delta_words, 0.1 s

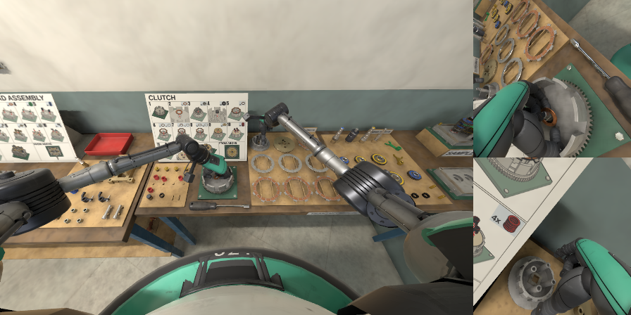R 123 527 562, 1 100 -1, -2 1 100, 66, tips 15 -8 124, 15 102 125, 6 43 74, -10 40 66, -21 39 60. L -85 569 345, -18 98 9, -98 -18 -3, 18, tips 16 -22 106, 17 -68 106, 6 -43 69, -10 -40 61, -21 -39 56. Base. Head -3 51. Camera 595, 0 78 62, 100 0 0

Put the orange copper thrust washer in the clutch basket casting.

R right 1 tipaway 0 close 1t500500500i500500500m500500499r500500500l500499499 L right 6 near 2 tipaway 0 open 15t500508500i498482501m500501505r500500503l500500502 B500500500 E500499
